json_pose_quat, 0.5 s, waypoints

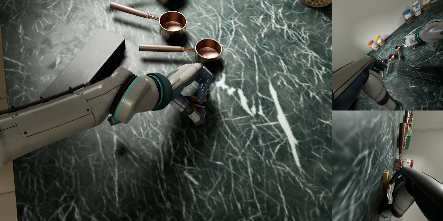R 832 -23 2, 66 -39 -64, 51 86 0, 20, tips 16 21 105, 17 75 105, 7 36 87, -9 31 78, -19 32 70. L 564 201 194, 0 0 -100, -100 0 0, 93, tips 15 10 122, 21 -103 119, 4 -105 123, -13 -106 119, -28 -102 98. Camera 550 -493 779, 21 51 -83, 94 -34 3
{"right": {"position": [0.832, -0.023, 0.002], "rotation": [0.411, 0.239, 0.873, -0.110], "gripper": 0.020, "thumb": [0.016, 0.021, 0.105], "index": [0.017, 0.075, 0.105], "middle": [0.007, 0.036, 0.087], "ring": [-0.009, 0.031, 0.078], "little": [-0.019, 0.032, 0.070]}, "left": {"position": [0.564, 0.201, 0.194], "rotation": [0.000, -0.707, 0.707, 0.000], "gripper": 0.093, "thumb": [0.015, 0.010, 0.122], "index": [0.021, -0.103, 0.119], "middle": [0.004, -0.105, 0.123], "ring": [-0.013, -0.106, 0.119], "little": [-0.028, -0.102, 0.098]}}

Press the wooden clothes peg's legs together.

{"right": {"rotation": [0.410, 0.243, 0.872, -0.112], "thumb": [0.017, 0.022, 0.105], "index": [0.017, 0.073, 0.105], "middle": [0.006, 0.037, 0.087], "little": [-0.018, 0.032, 0.071]}}
